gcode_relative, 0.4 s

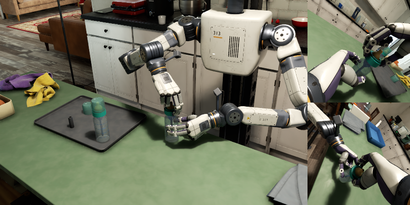R 569 -36 139, 0 -1 -100, 45 89 -1, 45, tips 14 16 124, 24 75 125, 6 75 125, -10 43 56, -22 41 51. L 568 -32 69, 8 -96 -26, -100 -8 0, 47, tips 16 -17 124, 24 -78 126, 6 -79 126, -10 -43 56, -22 -41 51. Base. Camera 1406 463 686, -73 -50 -47, -55 84 -5

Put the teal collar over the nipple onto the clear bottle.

T1 G91 G1 X1.5 Y0.0 Z-0.3 A0.2 B0.1 C-46.9 S29.9
T2 G91 G1 X0.0 Y0.0 Z0.0 A0.0 B0.0 C0.0 S31.5
